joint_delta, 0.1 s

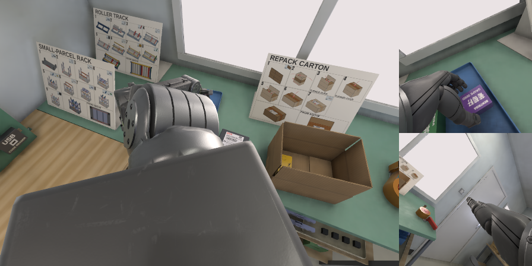R joints -6 77 -22 104 29 13 37, 504 -339 1099, 56 31 -77, 67 37 64, 25, tips 47 87 63, 22 121 82, 4 129 85, -15 122 82, -34 104 71. L joints -29 48 23 63 63 -31 29, 266 665 873, 19 -25 -95, -45 -88 14, 60, tips 13 -3 104, 17 -76 105, 3 -75 105, -11 -76 102, -23 -74 92. Torso joints 919. Base. Head 75 57. Camera 70 69 1577, 14 53 -84, 97 -26 0

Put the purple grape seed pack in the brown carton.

R500500500500500500500499t500500500i500500500r499499500 L562484462423530528431501t500500500i500500500m500500500r500500500l499497499
